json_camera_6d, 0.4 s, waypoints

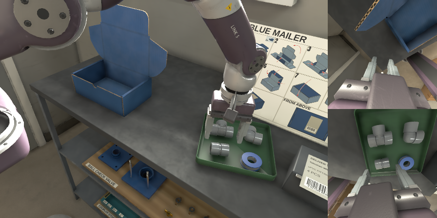R 160 69 609, -4 79 61, 99 13 -10, 74. L -362 -262 853, -5 78 62, 12 62 -78, 34. Base. Camera 505, 4 -79 -62
{"right": {"position": [0.160, 0.069, 0.609], "rotation": [0.163, -0.601, 0.783, 0.986, 0.134, -0.102], "gripper": 0.074}, "left": {"position": [-0.362, -0.262, 0.853], "rotation": [0.992, -0.035, 0.123, 0.118, 0.621, -0.775], "gripper": 0.034}, "base": [0.000, 0.000, 0.000]}

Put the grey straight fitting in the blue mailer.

{"right": {"position": [0.160, 0.112, 0.645], "rotation": [0.163, -0.601, 0.782, 0.986, 0.134, -0.102], "gripper": 0.075}, "left": {"position": [-0.362, -0.262, 0.853], "rotation": [0.992, -0.034, 0.123, 0.118, 0.621, -0.775], "gripper": 0.034}, "base": [0.000, 0.000, 0.000]}
